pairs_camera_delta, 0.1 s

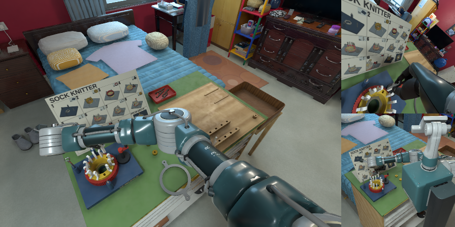R -279 122 668, 1 64 77, 41 -70 58, 0, tips 16 36 125, 16 57 126, 7 44 66, -10 41 59, -21 41 53. Base. Head -20 47. Camera 746, 0 -68 -73

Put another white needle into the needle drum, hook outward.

position x=+0 y=+13 z=+14 rotation rx=+0.2 ry=+0.2 rz=-0.1 thumb thumb_x=+1 thumb_y=+8 thumb_z=-2 index index_x=+1 index_y=-8 index_z=-2 middle middle_x=+0 middle_y=+0 middle_z=+0 ring ring_x=+0 ring_y=+0 ring_z=+0 little little_x=+1 little_y=+0 little_z=+1 | base forward=+0 left=+0 turn_left=+0.0
